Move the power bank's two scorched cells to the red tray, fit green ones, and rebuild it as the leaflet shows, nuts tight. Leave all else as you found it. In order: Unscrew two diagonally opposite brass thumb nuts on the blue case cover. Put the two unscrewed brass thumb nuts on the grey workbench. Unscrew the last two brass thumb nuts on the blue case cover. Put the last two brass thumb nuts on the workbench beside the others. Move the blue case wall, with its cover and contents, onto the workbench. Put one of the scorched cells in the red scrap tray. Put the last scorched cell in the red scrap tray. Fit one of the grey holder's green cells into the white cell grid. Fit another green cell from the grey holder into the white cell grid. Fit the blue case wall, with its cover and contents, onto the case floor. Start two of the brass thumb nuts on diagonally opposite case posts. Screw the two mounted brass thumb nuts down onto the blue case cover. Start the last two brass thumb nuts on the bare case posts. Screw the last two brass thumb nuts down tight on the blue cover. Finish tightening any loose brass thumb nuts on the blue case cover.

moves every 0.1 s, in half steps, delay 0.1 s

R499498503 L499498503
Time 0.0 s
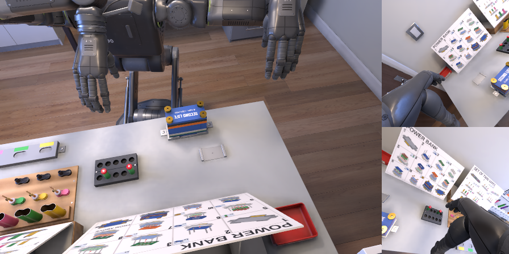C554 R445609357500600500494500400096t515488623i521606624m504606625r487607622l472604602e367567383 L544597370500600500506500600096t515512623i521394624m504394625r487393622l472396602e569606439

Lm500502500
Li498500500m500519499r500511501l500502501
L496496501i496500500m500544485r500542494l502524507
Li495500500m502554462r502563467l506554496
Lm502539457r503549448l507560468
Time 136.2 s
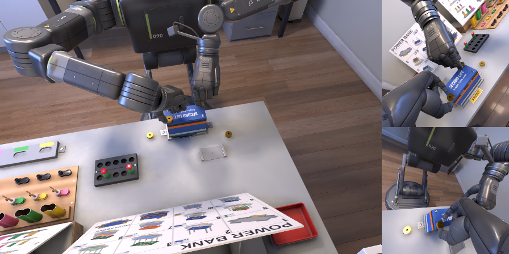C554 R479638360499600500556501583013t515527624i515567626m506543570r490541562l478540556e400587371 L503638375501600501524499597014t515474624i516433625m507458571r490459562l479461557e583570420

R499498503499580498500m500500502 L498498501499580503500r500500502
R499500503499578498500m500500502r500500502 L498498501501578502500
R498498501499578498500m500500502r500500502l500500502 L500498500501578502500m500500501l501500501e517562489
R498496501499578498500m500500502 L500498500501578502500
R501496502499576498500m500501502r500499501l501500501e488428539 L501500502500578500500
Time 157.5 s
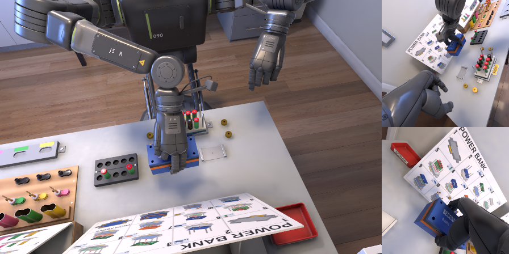C554 R484640324480598496520501402052t515510624i524578625m507578625r490543556l478542551e415570375 L541621374500600500538500593015t515474624i515432625m507457574r490460566l479461560e606588450

R498568501e512530487
R499558503
R499540503
R498526501
R498516501
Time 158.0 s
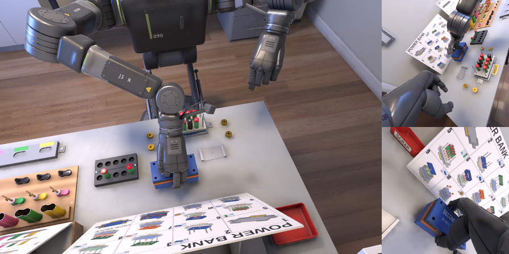C554 R483657322480598496520500402052t515510624i524578625m507578625r490543556l478542551e418579372 L541621374500600500538500593015t515474624i515432625m507457574r490460566l479461560e606588450

R496514501
R497506503
hold
hold
R498496501
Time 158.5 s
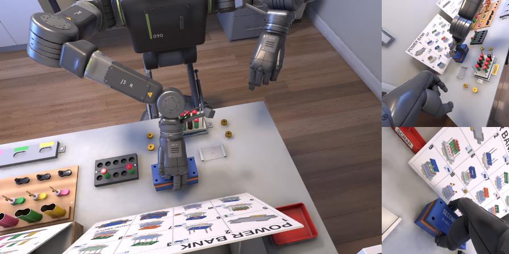C554 R483660322480598496520500402052t515510624i524578625m507578625r490543556l478542551e418581371 L541621374500600500538500593015t515474624i515432625m507457574r490460566l479461560e606588450

R498498501t501523497i498488498m500488497 Lt500497500i500502500
Rt500508500i499496500m500496500 Lt500496499i500503499l500500499
R498496501t500499500i500501500m500501500 Lt500489498i501510498m500500498r500499498l500500498
Rt500499500i501501500m500501500 Lt500498500i500501500m500499500r499500500l500500499
Rt500499500i500502500m500502500 Lt501493498i501506498m500500499r500500499l500500499
Rt500499500i500502500m500502500 Lt500505501i499496501m500500501r500500501l500500501
Rt500496500i500506500m500506500r500499501l500499501
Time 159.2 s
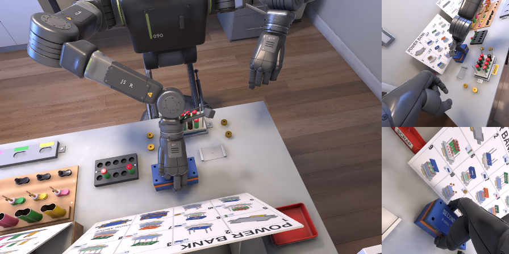C554 R483660322480598496520500402057t515508624i524580625m507579625r490543556l478542551e418581371 L541621374500600500538500593005t516467623i516438624m507456574r490460565l479461559e606588450

Rt500494500i500509500m500509500r500499502
Rt500497500m499507500r500498506l501498505
Rr500499504l501499504
Rt500501500r500499506l501499506
Rt500501500r500499505
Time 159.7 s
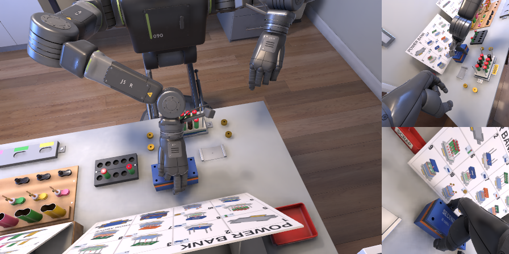C554 R483660322480598496520500402071t515503624i524589626m506588625r490541560l478540555e418581371 L541621374500600500538500593011t515472624i515435625m507457574r490460566l479461559e606588450

R499496503t500501500l501499503
hold
Rr500500501l500500501
R496496501
R496490501 L496498501
